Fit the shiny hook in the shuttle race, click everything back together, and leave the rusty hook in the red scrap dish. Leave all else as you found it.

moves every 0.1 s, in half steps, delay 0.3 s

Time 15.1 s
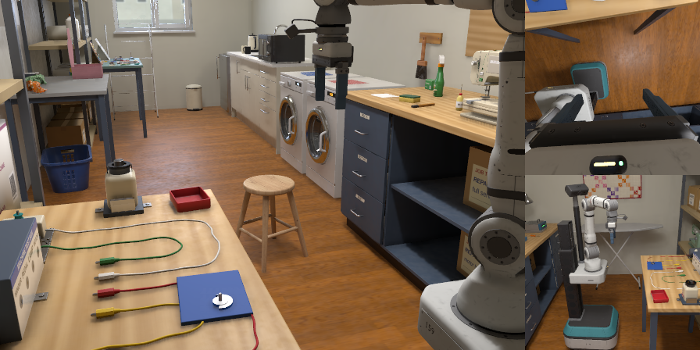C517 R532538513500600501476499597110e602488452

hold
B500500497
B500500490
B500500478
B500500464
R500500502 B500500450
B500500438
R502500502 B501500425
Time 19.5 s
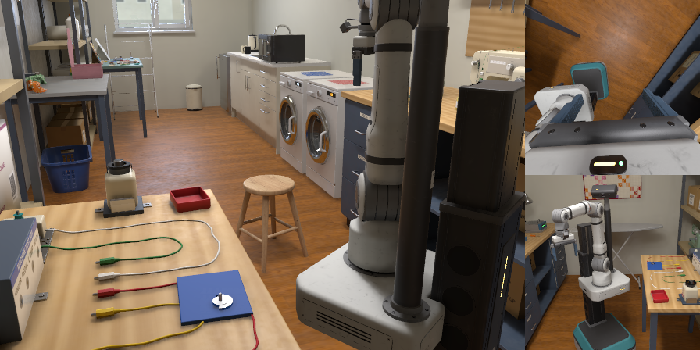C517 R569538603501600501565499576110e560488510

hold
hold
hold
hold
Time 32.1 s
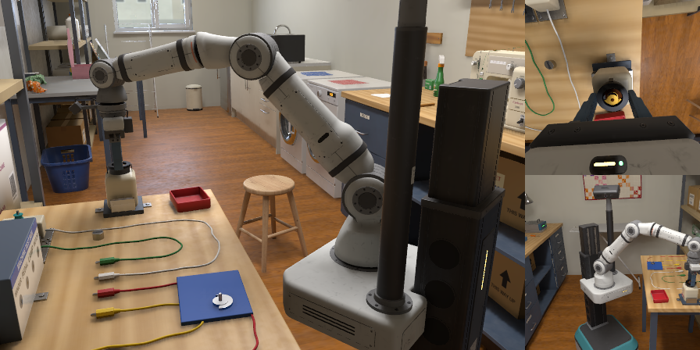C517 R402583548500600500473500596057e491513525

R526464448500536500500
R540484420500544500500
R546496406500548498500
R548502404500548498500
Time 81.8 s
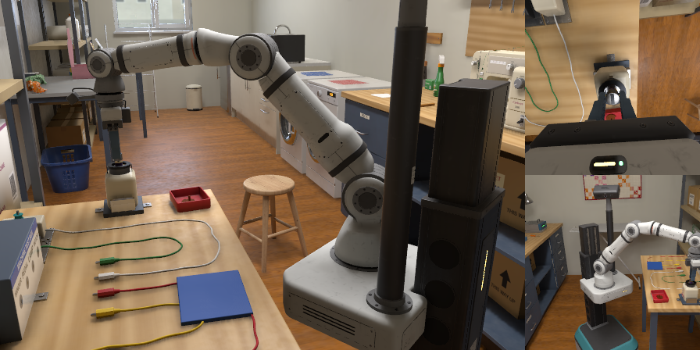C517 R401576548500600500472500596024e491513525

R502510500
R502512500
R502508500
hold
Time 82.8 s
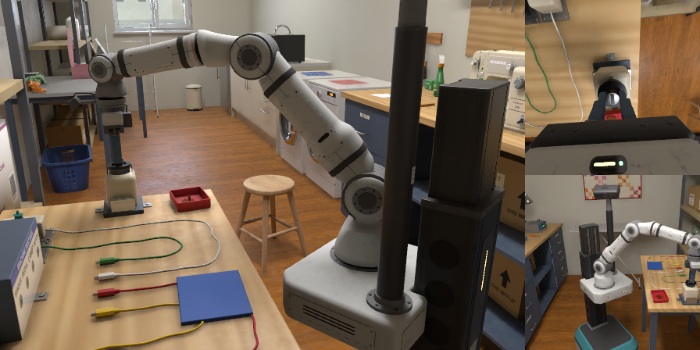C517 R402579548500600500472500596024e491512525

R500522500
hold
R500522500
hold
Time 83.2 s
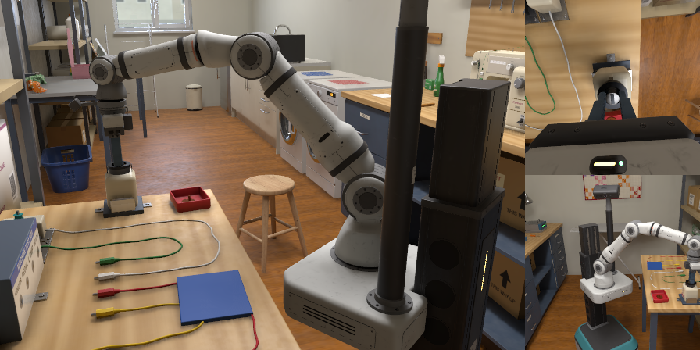C517 R402581548500600500472499596024e491512525

hold
R500510500
R500498500
R500496500
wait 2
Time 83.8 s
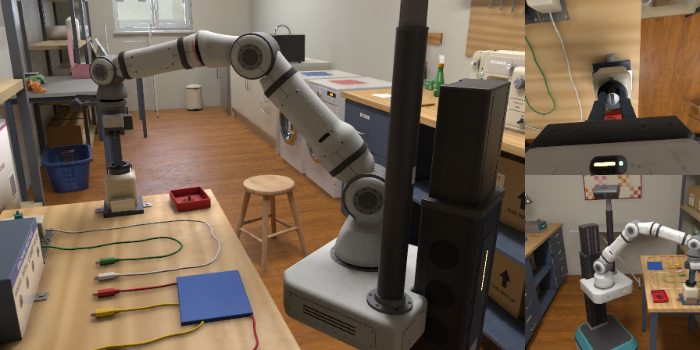C517 R402581548500600500472500596024e491512525

hold
hold
R500498500498500500517
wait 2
R500500500500500500500
hold
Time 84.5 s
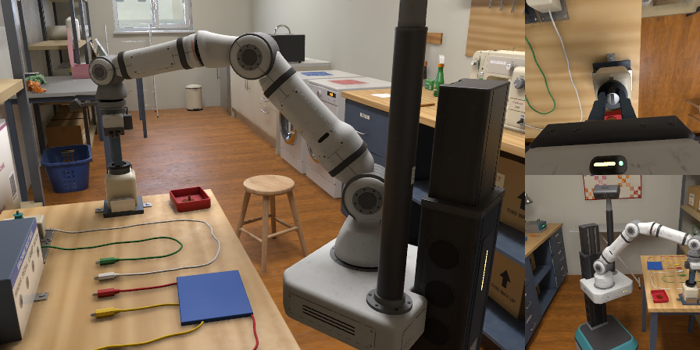C517 R402581548500600500472500596024e491512525

hold
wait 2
R504466502500500500540
R510432504500500500540
R528410508500500500540
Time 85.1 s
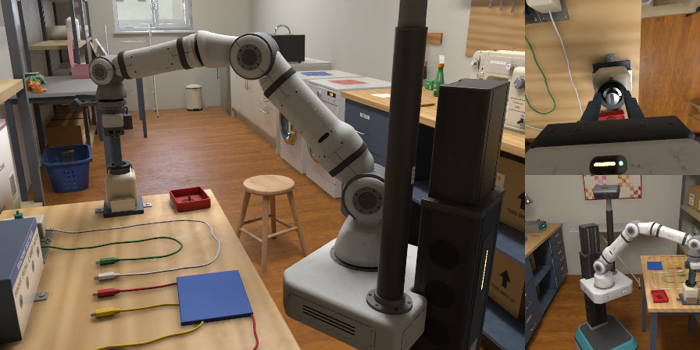C517 R402581548500600500472500596041e491512525

R542410510500500500540
R544418512500500500540
R536436508500500500540
R520466504500500500537
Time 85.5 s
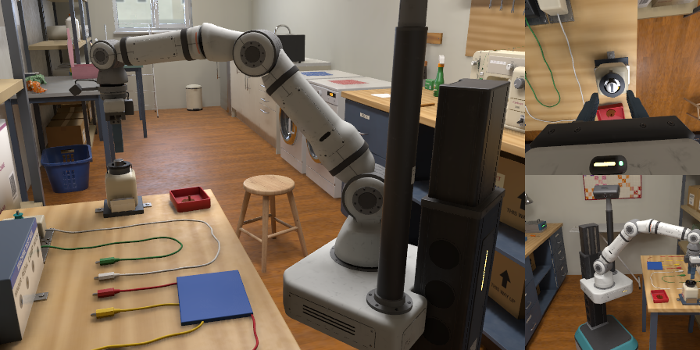C517 R404569549500600500472500596055e494510525

hold
hold
hold
hold
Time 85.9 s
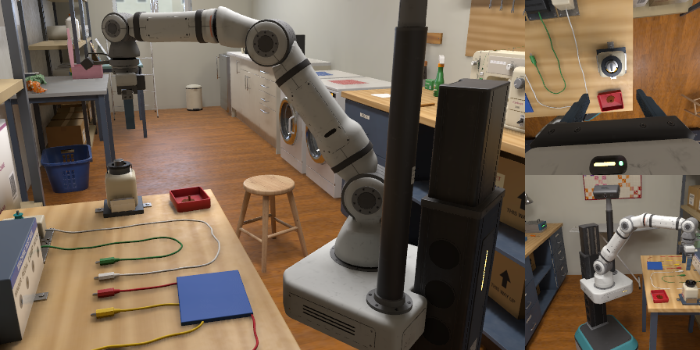C517 R412556551500600500472500596096e501505525

hold
hold
hold
hold
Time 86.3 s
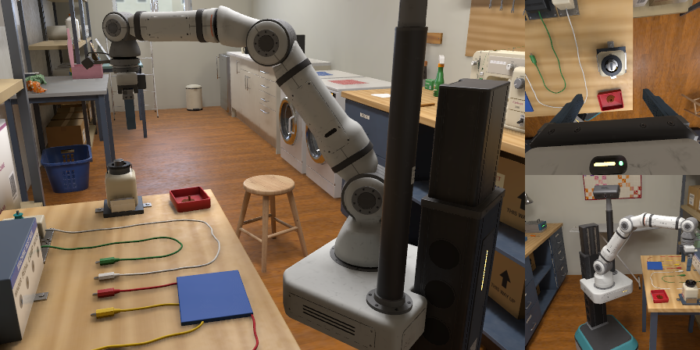C517 R412556551500600500472500596110e501505525

hold
hold
hold
hold
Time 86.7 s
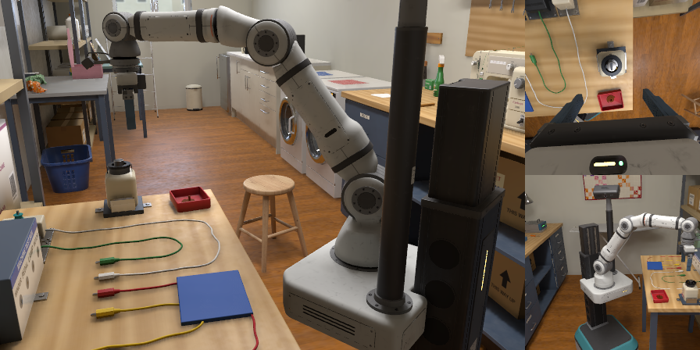C517 R412556551500600500472500596110e501505525

hold
hold
hold
hold
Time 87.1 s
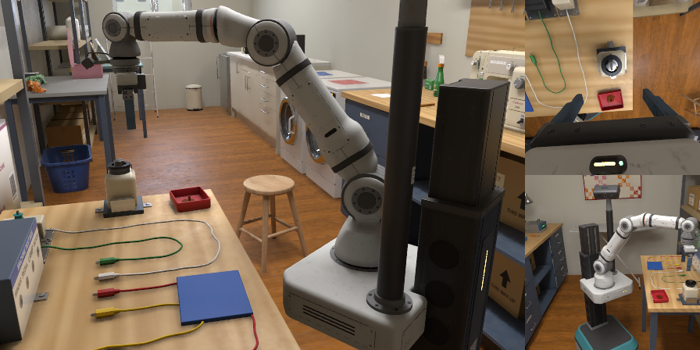C517 R412556551500600500472500596110e501505525

done
